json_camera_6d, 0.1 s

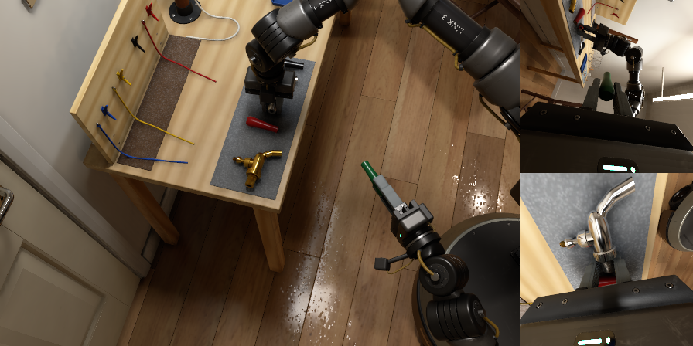R 30 -162 1400, 6 48 87, 98 14 -14, 25. L 238 24 1134, -47 -78 41, -16 -39 -91, 23. Camera 1231, -8 -40 -91
{"right": {"position": [0.030, -0.162, 1.400], "rotation": [0.192, -0.865, 0.465, 0.980, 0.139, -0.145], "gripper": 0.025}, "left": {"position": [0.238, 0.024, 1.134], "rotation": [-0.866, 0.497, -0.057, -0.162, -0.386, -0.908], "gripper": 0.023}}

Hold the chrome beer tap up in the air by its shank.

{"right": {"position": [0.030, -0.162, 1.400], "rotation": [0.192, -0.865, 0.464, 0.980, 0.140, -0.144], "gripper": 0.000}, "left": {"position": [0.238, 0.024, 1.134], "rotation": [-0.866, 0.496, -0.059, -0.159, -0.386, -0.909], "gripper": 0.000}}
